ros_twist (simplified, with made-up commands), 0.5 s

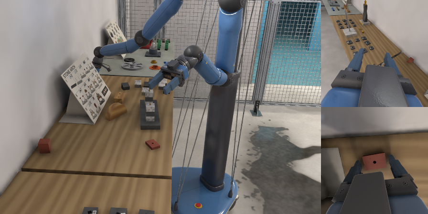R 493 -608 19, 24 -10 -97, -38 -92 0, 82. L 510 391 366, 86 35 -37, 38 -93 0, 62. Base. Camera 1006 1338 796, -42 -80 -43, -89 46 3

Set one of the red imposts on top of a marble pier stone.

right_twist: {linear: {x: -0.001, y: 0.000, z: -0.001}, angular: {x: 0.00, y: 0.00, z: 0.00}}
right_gripper: {position: 0.055}
left_twist: {linear: {x: 0.000, y: 0.000, z: 0.000}, angular: {x: 0.00, y: 0.00, z: 0.00}}
left_gripper: {position: 0.062}
cmd_vel: {linear: {x: 0.000, y: 0.000}, angular: {z: 0.000}}
